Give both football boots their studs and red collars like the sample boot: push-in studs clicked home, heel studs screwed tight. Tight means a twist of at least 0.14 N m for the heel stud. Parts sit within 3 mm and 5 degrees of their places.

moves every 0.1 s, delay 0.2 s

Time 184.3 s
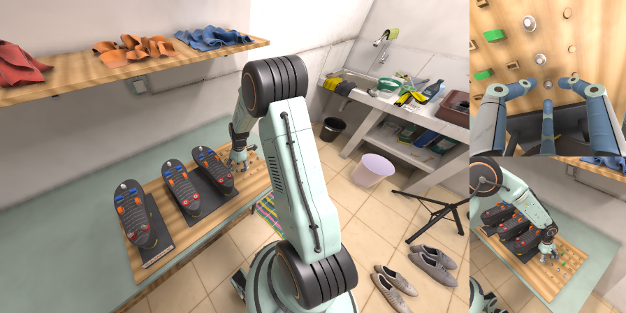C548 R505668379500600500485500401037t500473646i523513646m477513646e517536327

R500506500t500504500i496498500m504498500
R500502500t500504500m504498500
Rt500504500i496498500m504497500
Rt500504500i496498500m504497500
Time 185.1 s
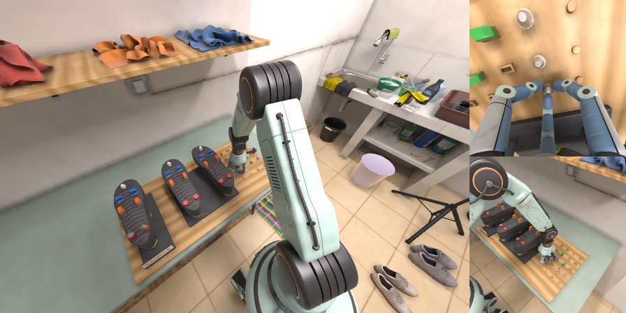C548 R505671379500600500485500401018t500483646i515509646m486508647e517538329

R500498500t500501500i498498499m503498499
R500496500t500505497i491495495m509495495
R500493500t500510495i485492491m515492491
R500488500500499500500t500512494i484491490m516491490
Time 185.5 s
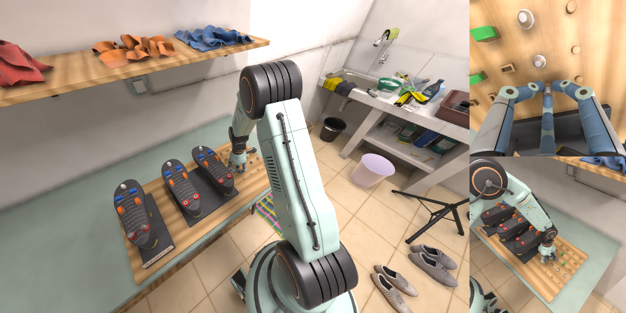C548 R505670379500600500485500401015t500484647i513508647m487507647e517537328

R500481499500495500500
R499475499500492500500
R497464497500490500500
R495455494499488500500
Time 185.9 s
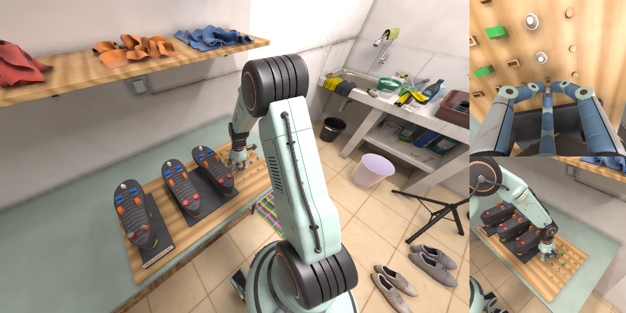C548 R505662378500600501492501400013t500485646i513507646m488507646e518532324

R490447487499487500500
R484446480500487500500
R477450471500487500500
R471459464499487499500
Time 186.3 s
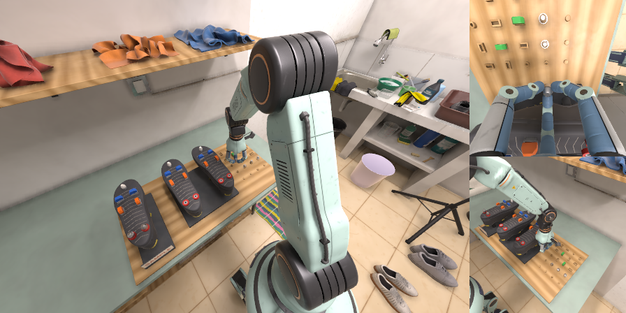C548 R500640373500600501511501401013t500485646i513507646m488507646e520521309

R466470458499486499500
R463481454499485500500
R461489451499482500500
R461497451499480500500
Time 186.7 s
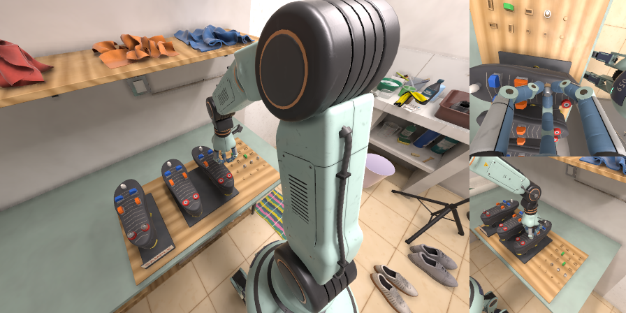C548 R486626355501600501532501405013t500485646i513507646m488507646e521514293

R460501450499479501500
R460503450498480501500
R462505452498483500500
R464507455499486500500
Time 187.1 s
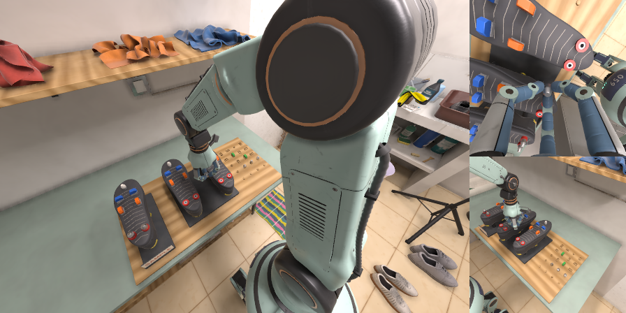C548 R469625334501600501559500419013t500485646i513507646m488507646e520512285

R472510464499489501500
R479512473499491501500
R488511485499495501500
R494509493
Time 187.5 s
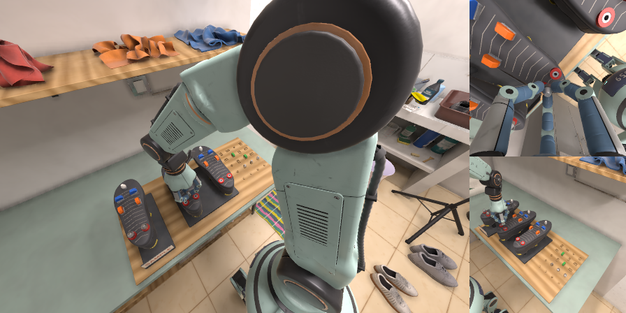C548 R456629319501600501572500431013t500485646i513507646m488507646e515513284

hold
hold
hold
hold
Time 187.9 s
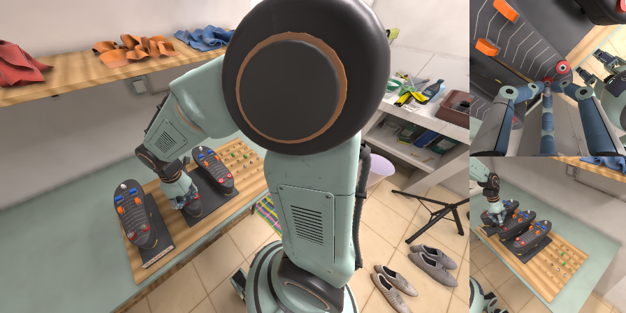C548 R454631317500600500573500432013t500485646i513507646m488507646e513513284

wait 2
R499502500
R499504501
R499505501
R500505500t500512494i486492492m515492491
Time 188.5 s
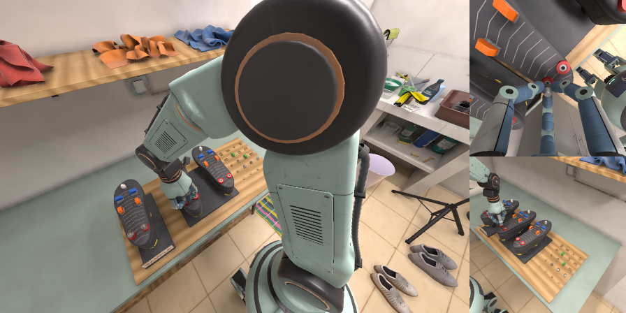C548 R454632317500600500573500432013t500485646i513507646m488507646e512513284

R500505500
R500504500
R500502500
hold
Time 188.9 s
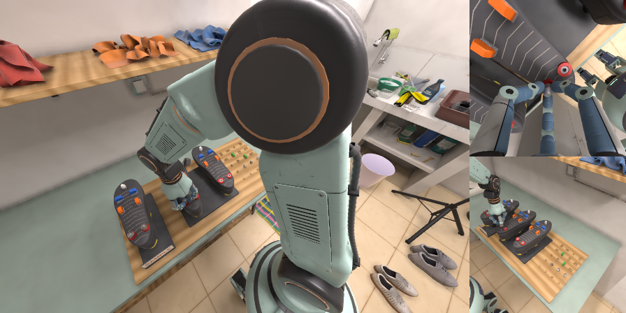C548 R454634317500600500573500432013t500485646i513508646m488507646e511514285

hold
R500501500500512500500
R500501500500533500500
R500501500500547500500
R500501500500551500500
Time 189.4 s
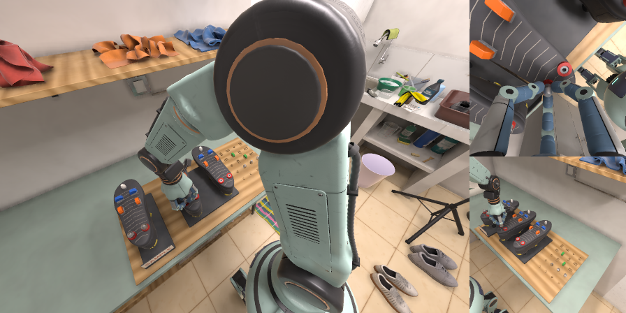C548 R454634317500600500563500422013t500485646i513507646m488507646e511514285

R500501500500551500500
R500501500500552500500
R500501500500551500500
R500501500500551500500
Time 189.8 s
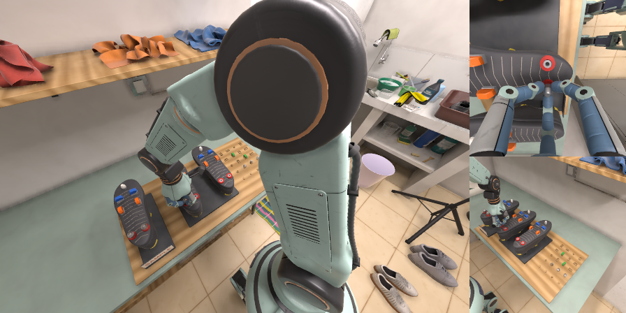C548 R454634317500600500490500400013t500485646i513507646m488507646e511514285

R500501500499552500500
R500501500499552500500
R500501500500552500500
R500501500500552500500
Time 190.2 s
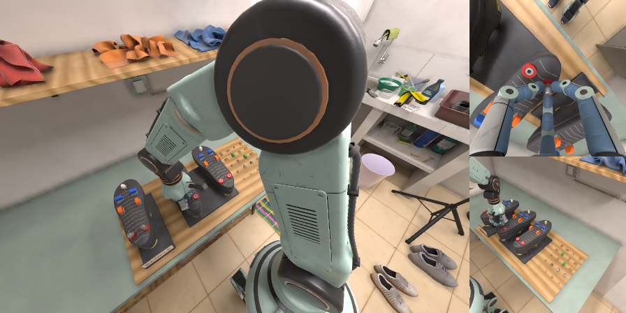C548 R454634317500600500423500437013t500485646i513507646m488507646e511514285

R500501500500552500500
R500501500499552500500
R500501500499551500500
R500501500500551500500
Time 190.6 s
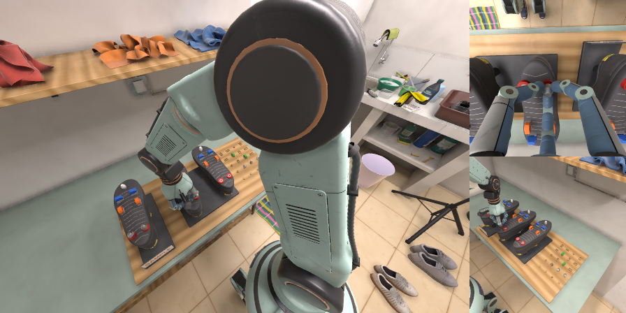C548 R454634317500600500401500511013t500485646i513507646m488507646e511514285

R500501499500552500500
R500501499500552500500i485493492m514490491
R500501500500551500500
R499501500500551500500
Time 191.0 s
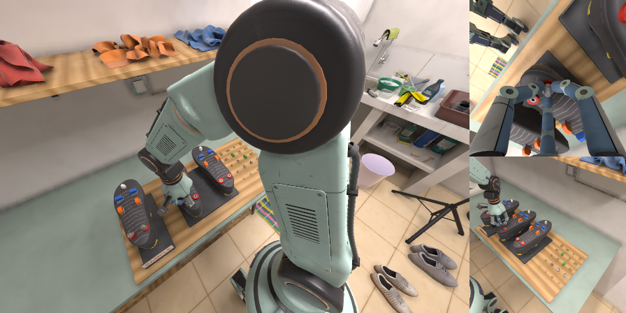C548 R454634317500600500438500578013t500485646i513507646m488507646e511514285

R499501500500551500500
R500501500500552500500
R500500500500551500500
R500501500500551500500
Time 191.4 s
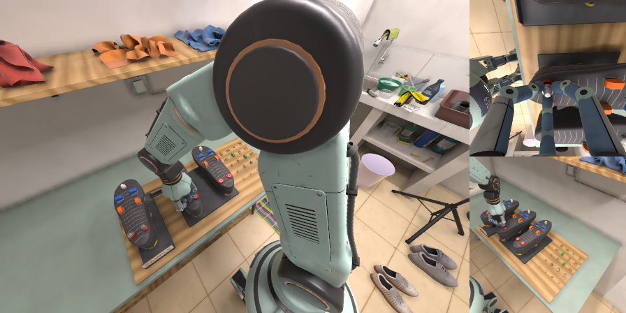C548 R454634317500600500512500599013t500485646i512508646m488507646e511514285

R499501500500552500500
R499501500500552500500
R500501500500552500500
R500501500500552500500
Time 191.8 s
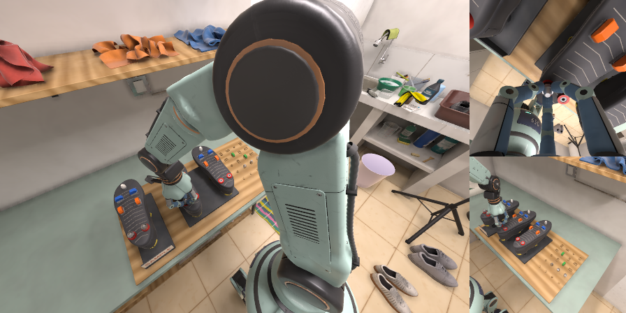C548 R454634317501600500579500562013t500485646i512508646m487507646e511514285

R500501500500551500500
R500500500500547500500
R500500500500528500500
R500501500500509500500
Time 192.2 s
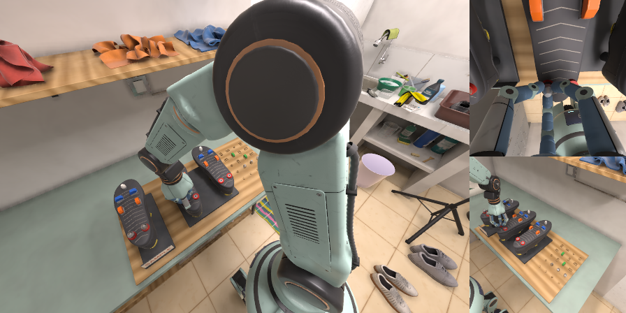C548 R454634317500600500599500489013t500485646i512508646m488507646e511514285

hold
Ri486491492m515492491
R500500500500500500500t500508496i490494495m511494494
Rt500502499i497498499m503498499
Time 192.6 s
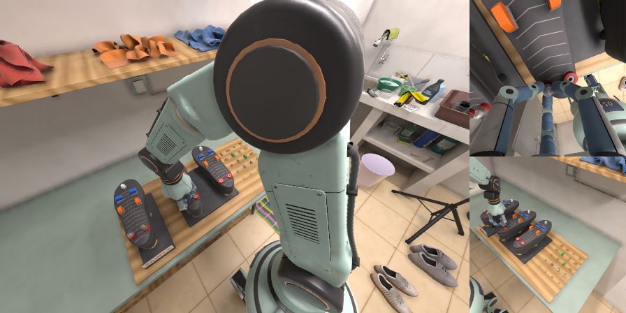C548 R454634317500600500596500472013t500485646i513508646m488507646e511514285

R500499500500498500500t500499500i501501500m499500500
R499499500500494500500t500497500i503502500m497501500
R499499500500487500500t500495500i505503500m495503500
R500499500500468500500t500492500i507504499m492505499
R500500500500450500500t500494500i505503500m494504500
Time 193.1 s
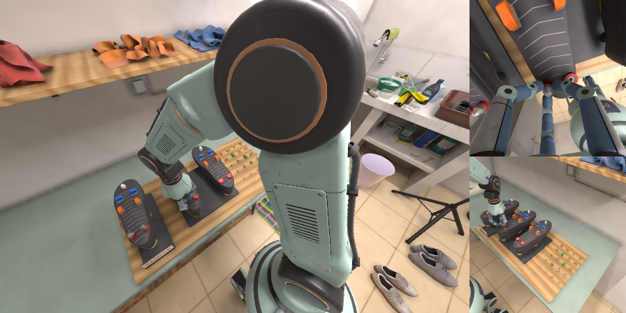C548 R454634317500600500598500482020t500482646i515510646m485508646e511514285

R500500500500444500500i503501500
R500500500500443500500t500499501m499501501
R500500500500441500500
R500500500500441500500
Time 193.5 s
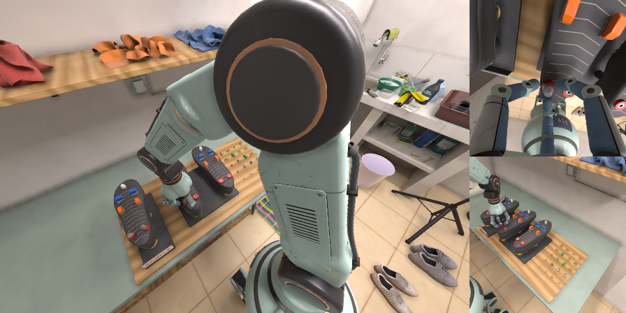C548 R454634317501600500581500559032t500476646i520512646m479512646e511514285

R500500500500442500500
R500500500500442500500
R500500500500441500500
R500500500500441500500
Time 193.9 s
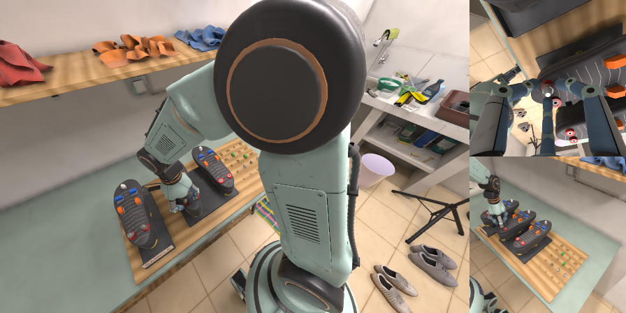C548 R454634317501600500505500600032t500476647i520512646m479512647e511514285

R500500500500443500500
R500500500500443500500
R500500500500442500500
R500501500500442500500
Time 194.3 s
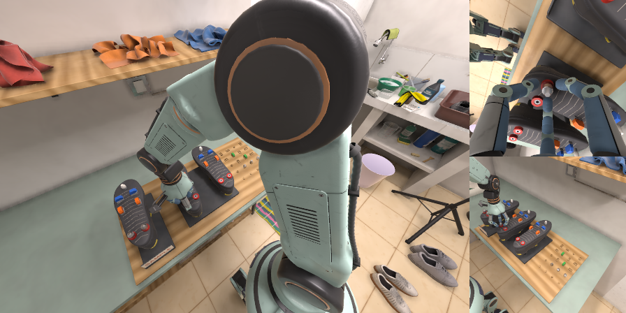C548 R454634317500600501425500566032t500476647i520512646m479512647e511514285

R500501500500441500500
R500500500500442499500
R500500500500442499500
R500500500500442500500
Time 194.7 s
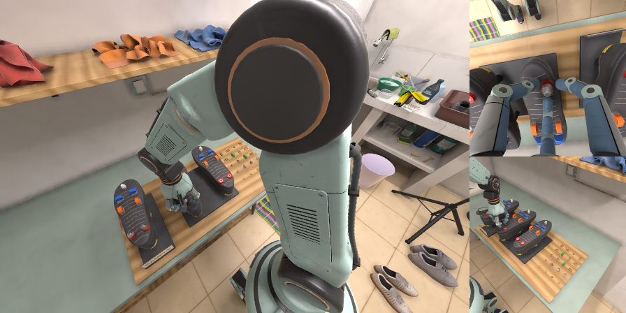C548 R454634317500600500401500484032t500476647i520512646m479512647e511514285

R500500500500442500500
R500500500500441500500
R500500500500442500500
R500500500500442500500
